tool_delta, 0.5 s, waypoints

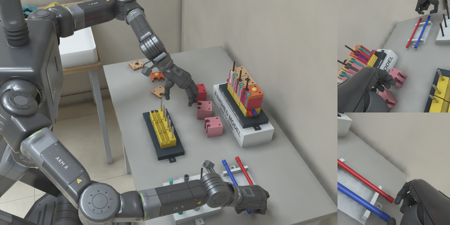R 245 997 647, 21 98 6, 94 -21 27, 16, tips 17 25 106, 17 68 108, 6 43 74, -10 40 66, -21 39 60. L 29 895 1037, -1 100 2, -94 -1 34, 72, tips 15 -3 124, 21 -90 125, 4 -91 126, -13 -91 121, -28 -91 108. Base. Camera 1037, -1 68 73, 100 1 0

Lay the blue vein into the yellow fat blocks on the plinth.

R499500500500500500501t500500500i500499500m500499500l500500500 L389490517502501569499t500500500i500500500m500500500r500500500l500499500 B500500500
